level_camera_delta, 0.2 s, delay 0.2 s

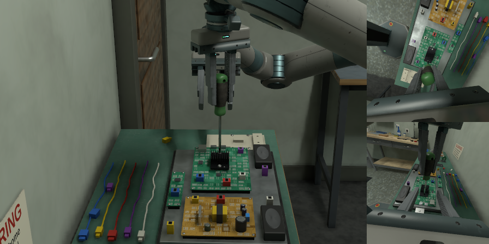R 69 484 1268, -6 47 -88, -100 0 6, 60. L 77 442 1195, 0 100 -1, -91 0 -42, 33. Base. Camera 629, -1 39 92, 100 2 0

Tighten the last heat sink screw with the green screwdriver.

R500500500 L499502498499554499490 B500500500
